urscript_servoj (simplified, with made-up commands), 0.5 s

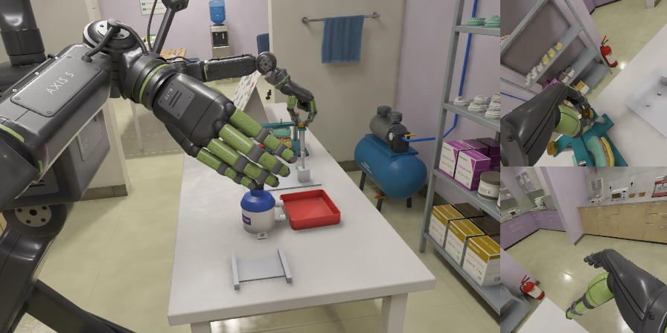R joints 93 80 -62 142 55 -106 141, 418 -344 328, 73 18 -66, 24 -97 0, 96, tips 15 -12 123, 21 106 124, 4 106 125, -13 107 122, -28 104 102. L joints 77 50 -70 63 80 -56 -4, 649 369 119, 3 -1 -100, -97 26 -3, 17, tips 17 -30 124, 25 -62 126, 6 -61 124, -10 -43 56, -22 -41 51. Torso joints 435. Base. Camera 355 -784 497, 9 91 -41, 99 -13 -6
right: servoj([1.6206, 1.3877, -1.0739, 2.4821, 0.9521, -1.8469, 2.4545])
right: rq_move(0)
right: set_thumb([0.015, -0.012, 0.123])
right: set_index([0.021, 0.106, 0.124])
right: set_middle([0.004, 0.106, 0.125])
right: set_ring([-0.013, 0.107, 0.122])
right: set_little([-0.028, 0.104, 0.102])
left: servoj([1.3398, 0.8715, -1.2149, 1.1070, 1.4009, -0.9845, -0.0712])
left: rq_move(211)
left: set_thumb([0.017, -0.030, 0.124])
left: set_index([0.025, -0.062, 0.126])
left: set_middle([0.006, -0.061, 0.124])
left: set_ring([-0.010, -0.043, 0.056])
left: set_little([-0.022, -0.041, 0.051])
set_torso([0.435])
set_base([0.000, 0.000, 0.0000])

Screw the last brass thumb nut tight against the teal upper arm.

left: servoj([1.3416, 0.8706, -1.2133, 1.1078, 1.4047, -0.9879, -0.0777])
left: rq_move(153)
left: set_thumb([0.016, -0.019, 0.124])
left: set_index([0.024, -0.073, 0.125])
left: set_middle([0.006, -0.073, 0.125])
left: set_ring([-0.010, -0.042, 0.059])
left: set_little([-0.022, -0.041, 0.054])
set_base([0.000, 0.000, 0.0001])
